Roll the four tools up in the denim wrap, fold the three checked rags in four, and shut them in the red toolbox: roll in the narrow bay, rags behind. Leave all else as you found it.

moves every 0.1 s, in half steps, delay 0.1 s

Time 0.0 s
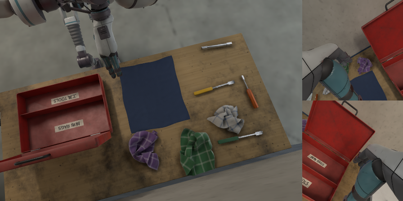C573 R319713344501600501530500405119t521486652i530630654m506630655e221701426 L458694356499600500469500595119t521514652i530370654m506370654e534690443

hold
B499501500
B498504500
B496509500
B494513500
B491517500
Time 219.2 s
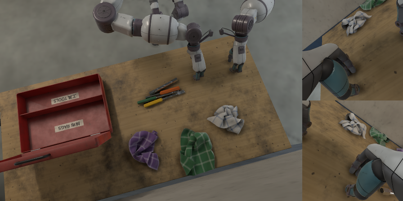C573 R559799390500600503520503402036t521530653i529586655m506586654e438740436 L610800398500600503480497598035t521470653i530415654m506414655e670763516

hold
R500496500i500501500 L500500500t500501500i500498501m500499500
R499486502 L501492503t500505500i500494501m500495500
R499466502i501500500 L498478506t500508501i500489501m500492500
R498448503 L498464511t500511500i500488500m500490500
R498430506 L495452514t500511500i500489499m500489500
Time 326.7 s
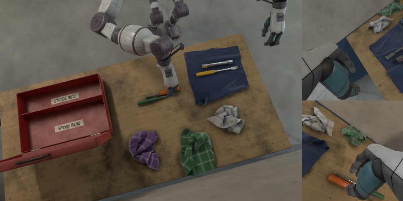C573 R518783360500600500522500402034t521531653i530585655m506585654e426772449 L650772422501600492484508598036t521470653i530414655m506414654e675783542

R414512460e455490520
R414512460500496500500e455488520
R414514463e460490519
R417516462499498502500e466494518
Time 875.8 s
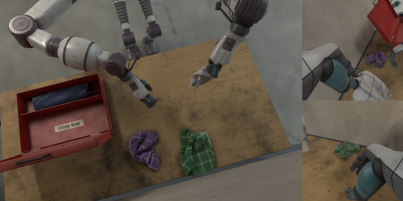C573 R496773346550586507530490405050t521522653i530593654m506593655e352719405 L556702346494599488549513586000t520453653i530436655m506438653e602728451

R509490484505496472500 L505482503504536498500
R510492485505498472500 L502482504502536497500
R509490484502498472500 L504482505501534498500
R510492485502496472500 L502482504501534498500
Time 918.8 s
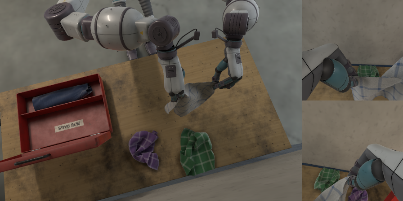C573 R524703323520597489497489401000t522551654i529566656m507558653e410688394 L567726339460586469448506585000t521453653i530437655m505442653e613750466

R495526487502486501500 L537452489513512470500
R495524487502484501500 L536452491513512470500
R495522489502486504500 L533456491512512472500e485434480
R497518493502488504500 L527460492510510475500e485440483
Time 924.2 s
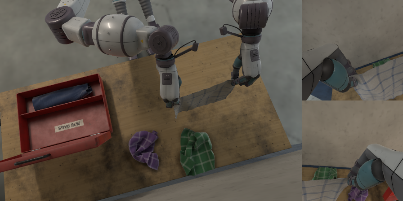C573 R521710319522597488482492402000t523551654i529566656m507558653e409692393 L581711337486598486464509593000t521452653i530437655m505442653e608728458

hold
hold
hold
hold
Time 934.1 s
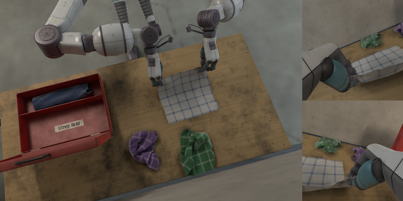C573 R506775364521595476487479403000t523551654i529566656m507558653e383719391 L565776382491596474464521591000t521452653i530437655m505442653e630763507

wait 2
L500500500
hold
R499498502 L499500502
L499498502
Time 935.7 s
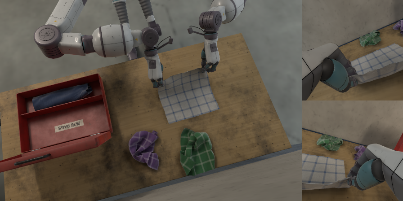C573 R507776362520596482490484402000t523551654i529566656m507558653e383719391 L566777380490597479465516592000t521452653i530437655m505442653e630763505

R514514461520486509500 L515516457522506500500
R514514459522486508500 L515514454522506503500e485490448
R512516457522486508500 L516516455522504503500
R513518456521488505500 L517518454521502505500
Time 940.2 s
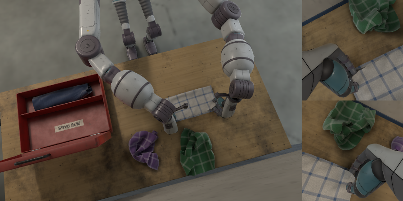C573 R521794318503585553514552416023t522536653i530580654m506580655e426732385 L581795335473585545474449582022t521464653i530421655m506421654e592752444

R502470470481500496500 L515468474480500494500e516484509
R498462479478500497500 L515462486478500492500
R492456490476500496500 L514454497477500494500
R491452499476500496500 L509454504477500494500
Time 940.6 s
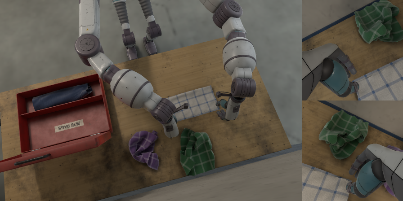C573 R521789312505590543515542410023t522536653i530580654m506580655e423729385 L585790330477591535472459587022t521464653i530421655m506421654e594750446

R486450503476500496500e443464502 L508452510476500493500
R487450505476500496500 L506450512476500493500
R488452506478500497500 L506454512479500495500
R491460506481500496500 L505460511482500495500
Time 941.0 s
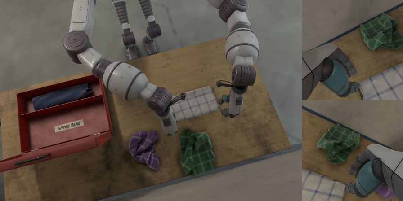C573 R519779311508596526516525404023t522536653i530580654m506580655e412722385 L587780331482596519471476592022t521464653i530421655m506421654e603750454

R493472503487500498500 L504474508488500496500
R496484502493500500500 L504484505492500497500
L502494501497500501500
hold
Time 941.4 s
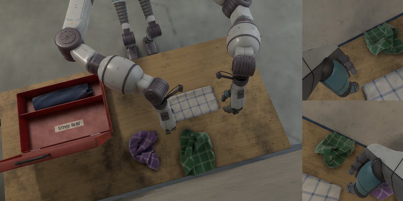C573 R518773312509598516516514402023t522536653i530580654m506580655e406719386 L588774332485598510470486594022t521464653i530421655m506421654e607751459

hold
R503500502500504500500t500496500i500504500m500504500 L504500501t500503500i500496500m500496500
R505500506500508500500t500492500i500508500m500508500 L509498504498500499500t500507500i500493500m500492500
R511500512498516503500t500489500i500510500m500510500 L518494510496498499500t500510500i500490500m500490500
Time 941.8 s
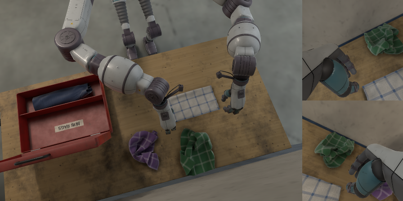C573 R518773312509598516515514402024t521536653i530580654m506580655e406719386 L588774332485598510470486594024t521464653i530420655m506420654e608751459

R517500517497522505500t500488500i500511500m500511500 L526492515496496499500t500511500i500490500m500489500
R524500521497528505500t500489500i500511500m500511500e533478501 L534490518496496499500i500493500m500493500e522496528
R526502525495532507500t500489500i500511500m500511500 L537490521496496499500e524494529
R528504527495534507500t500490500i500510500m500510500 L538488522493496500500e526498533
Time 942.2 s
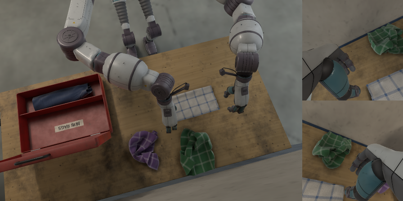C573 R521773315510599513501513401051t521522653i530594654m506594655e410717386 L593773334485599506468489594047t521476653i530408655m506408654e611751463

R528504527497534508500m500506500 L538488522493496500500
R526504525497532508500 L541488521493496500500
R528504527497532508500 L540488520494496498500
R525504527497534508500 L541488521496496499500
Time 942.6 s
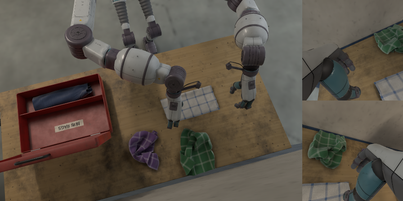C573 R526774320508599508476510403069t521513653i530603654m506603655e420714387 L601770339486599501465494594049t521477653i530407655m506407654e616751470

R528504527497534508500 L538488522496496499500
R528506527497534508500e566490509 L538490522493496500500
R528508527497532508500 L537490521493496500500
R526510525497534508500 L535490519496496499500
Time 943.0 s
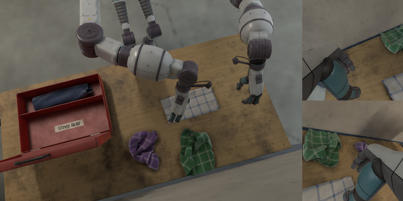C573 R531775325505600504453506412070t521513653i530603654m506603655e432713388 L609768343486599497463498593050t521477653i530407655m506407654e620751476

R525516524498534506500 L531490519496496499500
R524520521499534504500 L529492518496496499500
R524520521501534503500 L531492519496496499500e517492529
R526520523499534502500 L529492518496496499500
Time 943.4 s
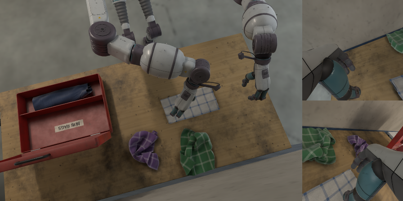C573 R536778330502600502433503425070t521513653i530603654m506603655e445714390 L615766347487599493460502592050t521477653i530407655m506407654e623752482

R524520521498534503500 L530492520496496499500
R524520521498534503500 L528492519496496499500
R524520521499534504500e560518522 L529492518496496499500
R524522521501534503500e562516523 L527494517496496502500
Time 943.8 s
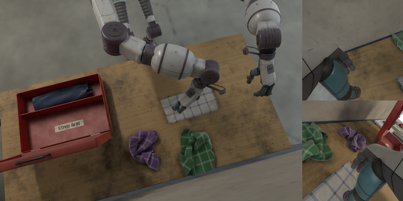C573 R541782335501600501417501444070t521513653i530603654m506603655e457719393 L622764350488599489457505590050t521477653i530407655m506407654e626751488

R524524521499532502500e558522521 L529492518496496502500
R521528519498530503500 L528494519497496501500
R517534517498524503500 L526494518497498498500
R512540511499518502500 L523494516498498499500
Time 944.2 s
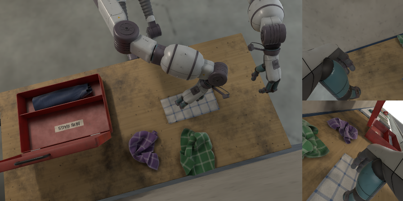C573 R546787339500600500407500465070t521513653i530603654m506603655e469724397 L627763354487598486455507589050t521477653i530407655m506407654e628751493

R507546507500510500500 L517496514
R503538502 L509500508
R500526500500502500500 L505500506
R500510500 L503500502
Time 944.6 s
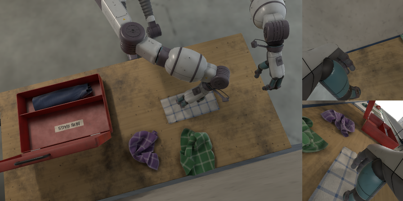C573 R547796341499600500404499473070t521513653i530603654m506603655e473731399 L631762357488598485454508588050t521477653i530407655m506407654e629751496

R500502500
R500500500
hold
hold
R500504500
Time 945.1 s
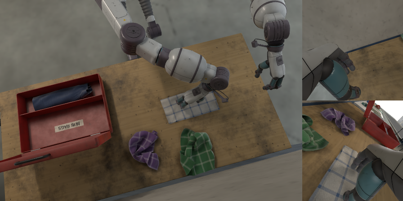C573 R547796341499600499404499473070t521513653i530603654m506603655e473731399 L631762357488598485454508588050t521477653i530407655m506407654e629751496

R500506500
R499510502502500501500
R499512502
R500514500501498503500
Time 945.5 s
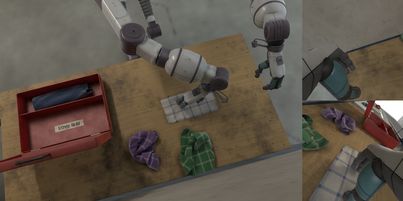C573 R547797341499600500404499473070t521513653i530603654m506603655e474732399 L631762357488598485454508588050t521477653i530407655m506407654e629751496

R500512500
R500508500
R500500500
R500500500
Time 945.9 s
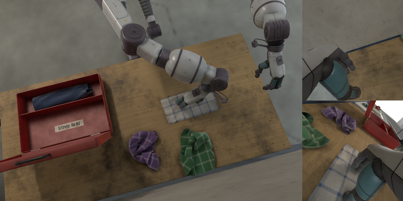C573 R547799341498600500404498473070t521513653i530603654m506603655e474733399 L631762357488598485454508588050t521477653i530407655m506407654e629751496

hold
hold
hold
hold
hold
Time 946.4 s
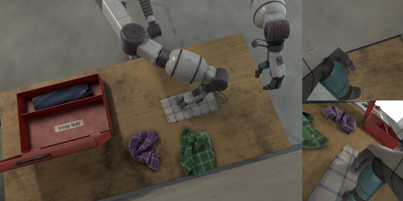C573 R547799341498600500404498473070t521513653i530603654m506603655e474733399 L631762357488598485454508588050t521477653i530407655m506407654e629751496

R500502500
R500506500
R500508500
R500508500
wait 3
Rt500505500i500496500m500497500
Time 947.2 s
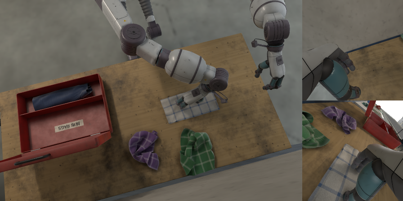C573 R547799341499600500404499473070t521513653i530603654m506603655e474733399 L631762357488598485454508588050t521477653i530407655m506407654e629751496

Rt500507500i500494500m500495500
Rm500495500
Ri500495500m500495500
Rt500505500i500495500m500495500
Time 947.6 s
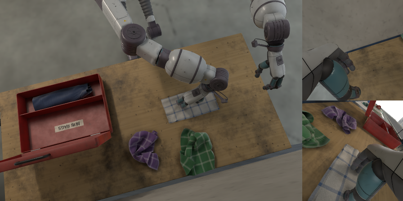C573 R547799341499600500404499473062t521515653i530598654m506599655e474733399 L631762357488598485454508588050t521477653i530407655m506407654e629751496

Rm500495500
Rt500505500i500495500m500495500
Ri500496500m500495500
R498506499t500505500i500496500m500495500
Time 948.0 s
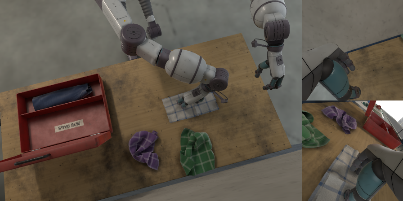C573 R547799341499600500404499473055t521517653i530592654m506593655e474733399 L631762357488598485454508588050t521477653i530407655m506407654e629751496

Rt500506500i500496500m500495500
Ri500496500m500495500
R498508499t501506500i500496500m500495500
Rt501506500i500496500m500495500
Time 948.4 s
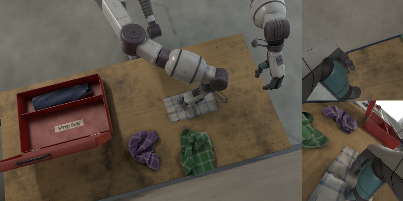C573 R547799341499600500404499473047t521520653i530587654m506587655e474733399 L631762357488598485454508588050t521477653i530407655m506407654e629751496

R498506499i500496500m500494500
Rt500506500i500496500m500494500
R498508499t500506500i500496500m500494500
Rt500506500i500496500m500494499
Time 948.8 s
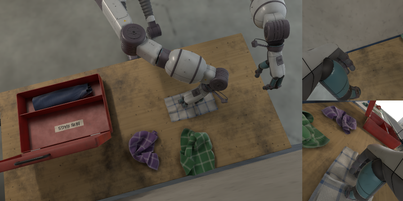C573 R547799341499600500404499473038t521523653i530583654m506580655e474733399 L631762357488598485454508588050t521477653i530407655m506407654e629751496

Rt501507500i500496500m500494499
R498506499t501507500i500496500m500494500
Rt501507500i500496500
R498508499t500508499i500496500m500495500
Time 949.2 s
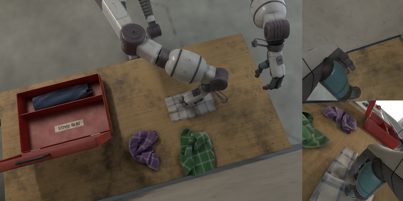C573 R547799341499600500404499473027t521527654i530578654m506573655e474733399 L631762357488598485454508588050t521477653i530407655m506407654e629751496

Rt500508500i500496500m500495500
Rt500508500i500496500m500495500
R498506499i500495500m500495500
Rt501508500i500495500m500495500
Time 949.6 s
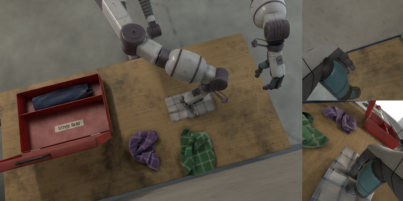C573 R547799341499600500404499473016t521534654i530573655m506567655e474733399 L631762357488598485454508588050t521477653i530407655m506407654e629751496

Rt501508500i500495500m500495500
Rt501504500i500495500m500496500
Ri500494500
Ri500493499
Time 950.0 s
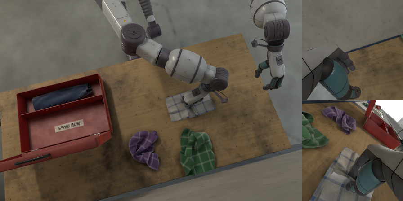C573 R547799341498600500404498473008t521537654i530569655m506562655e474733399 L631762357488598485454508588050t521477653i530407655m506407654e629751496

Ri500492499
Rt501516497i500491497m500496498
Rt503528492i499484493m501492496
Rt504538486i498477489m501489494
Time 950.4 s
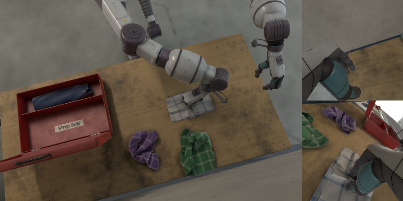C573 R547799341498600500404498473000t520541654i530563655m506561655e474733399 L631762357488598485454508588050t521477653i530407655m506407654e629751496

hold
hold
R498506499
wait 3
R501508498
hold
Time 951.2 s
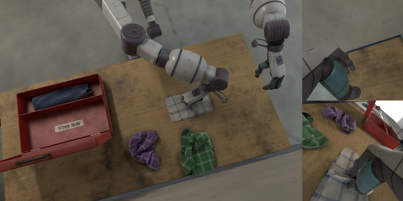C573 R547799341498600500404498473000t520542653i532562654m505561655e474733399 L631762357488598485454508588050t521477653i530407655m506407654e629751496

hold
R498508499
hold
hold
hold
